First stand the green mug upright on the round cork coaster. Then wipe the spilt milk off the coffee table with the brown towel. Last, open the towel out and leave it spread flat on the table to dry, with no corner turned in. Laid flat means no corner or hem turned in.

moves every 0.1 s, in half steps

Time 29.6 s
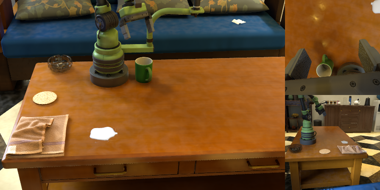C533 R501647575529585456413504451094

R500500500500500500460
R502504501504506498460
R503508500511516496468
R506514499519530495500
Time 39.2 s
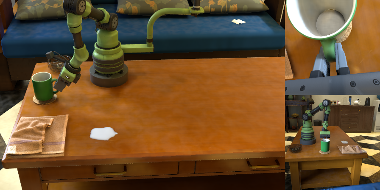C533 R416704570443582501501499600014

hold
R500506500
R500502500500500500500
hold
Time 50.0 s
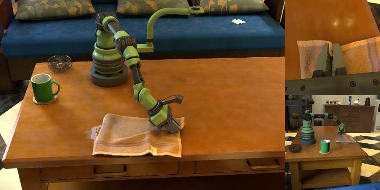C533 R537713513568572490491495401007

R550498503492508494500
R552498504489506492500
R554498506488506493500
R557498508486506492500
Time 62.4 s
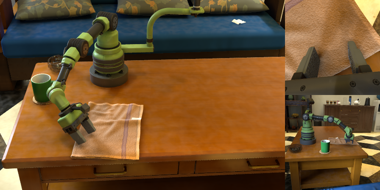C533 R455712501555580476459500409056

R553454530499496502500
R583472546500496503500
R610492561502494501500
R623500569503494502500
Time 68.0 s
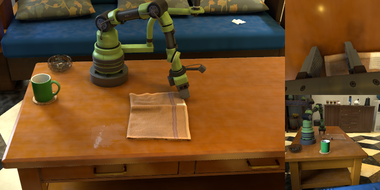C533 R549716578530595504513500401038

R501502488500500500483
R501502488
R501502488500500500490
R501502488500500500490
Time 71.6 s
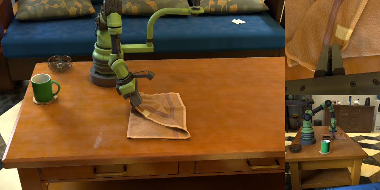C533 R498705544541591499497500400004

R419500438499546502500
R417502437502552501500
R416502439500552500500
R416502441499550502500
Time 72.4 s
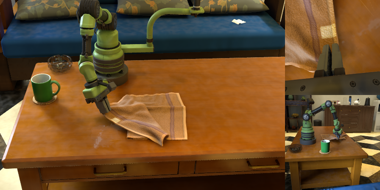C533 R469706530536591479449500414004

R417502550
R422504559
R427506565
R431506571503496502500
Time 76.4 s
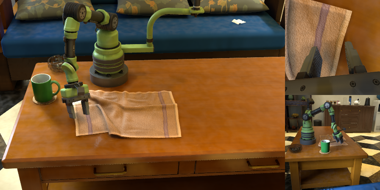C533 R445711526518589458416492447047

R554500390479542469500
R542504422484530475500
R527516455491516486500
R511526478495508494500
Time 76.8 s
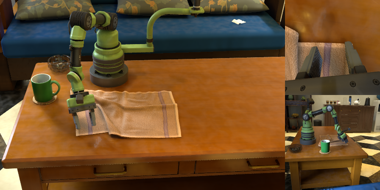C533 R452712513521582448407500462047

R491524488497504498500
R474518488498504499500
R459508484500506500500
R451504482499508502500
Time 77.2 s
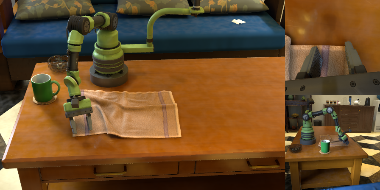C533 R448715511520582446406500465047

R445504480500510500500
R443504479500510500500
R443504479502510501500
R446500482502510501500
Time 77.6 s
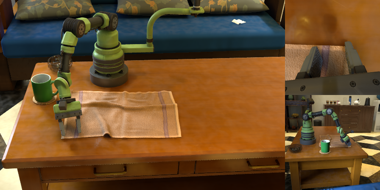C533 R438715507517582445404500471047

R458486493
R474464508500504500500
R494428528
R509402544
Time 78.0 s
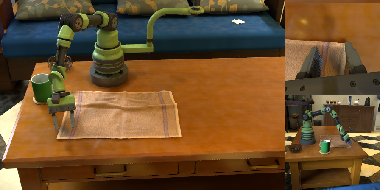C533 R434707509516582445404500473047

R514400548
R514418541
R509450524
R506478512500500500500
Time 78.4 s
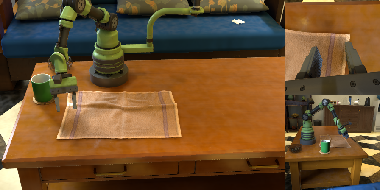C533 R436693515515582445404500473047

hold
hold
hold
R503506532506490505460
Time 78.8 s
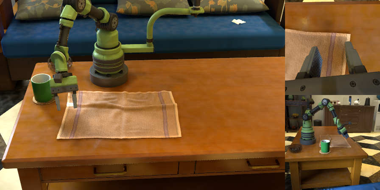C533 R436693516515582444404500473047

R505512569512478511460
R508520612519466517466
R511524637523456523500
R514528654526452525500
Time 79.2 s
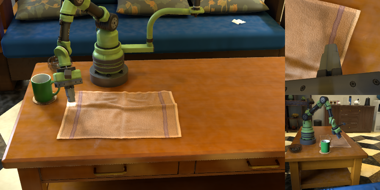C533 R437697536516589458412494453000

R512530655528450526500
R504530644525454524500
R497528626521460521500
R485526609518468519500
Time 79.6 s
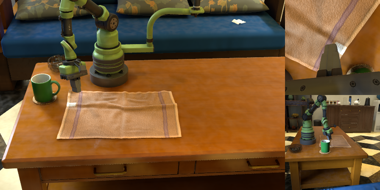C533 R437701560512596474429490430000

R474528596512474517500
R466530587508480516500
R461534578506482515500
R462536566505486514500
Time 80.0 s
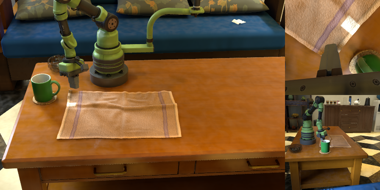C533 R431707575506598479439487422000

R470538545
R481538528
R488534516
R493530512502500501500
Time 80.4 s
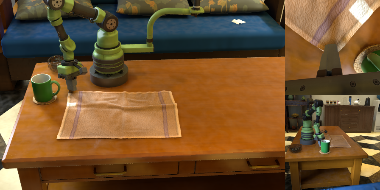C533 R428713580504598480442486420000

R494526511
R496522509
R498514506
hold
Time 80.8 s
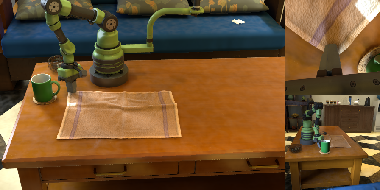C533 R427717581503598480442486420000

hold
hold
R505478494
R511458486
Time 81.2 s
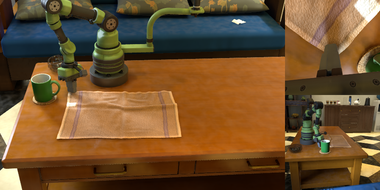C533 R428715581503598481442486420000

R522446471500504497500
R534446458499510492500
R544450443497514488500
R548452434495516484500
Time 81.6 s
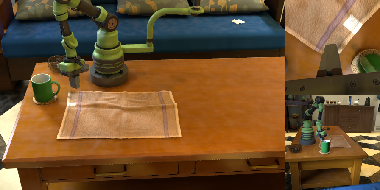C533 R434705573507598479436488424000

R547456425493522482540
R541458420490528480540
R536458414487534477540
R528456403484540475540
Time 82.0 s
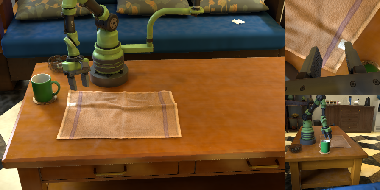C533 R441698560513595473425492434046

R526454394481544473540
R520458402482540474527
R516464419486534479500
R510476447491522486500
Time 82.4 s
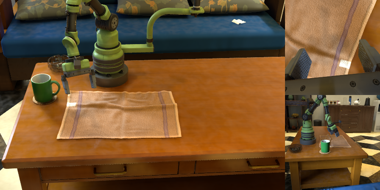C533 R445690542519589459410499457094

hold
hold
hold
hold
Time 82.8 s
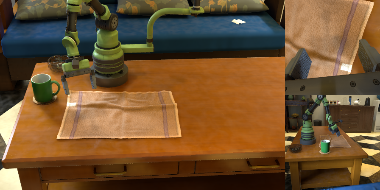C533 R445690540520588457409501459094

hold
hold
hold
hold
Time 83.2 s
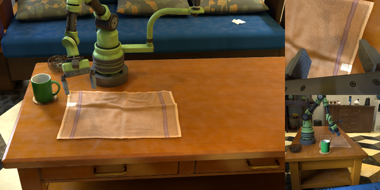C533 R445690540520588457409501459094

hold
hold
hold
hold
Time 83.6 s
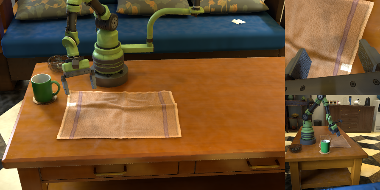C533 R445690540520588457409500459094

hold
hold
hold
hold
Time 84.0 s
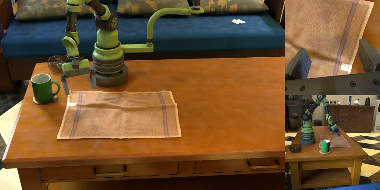C533 R445690540520588457409500459094

done
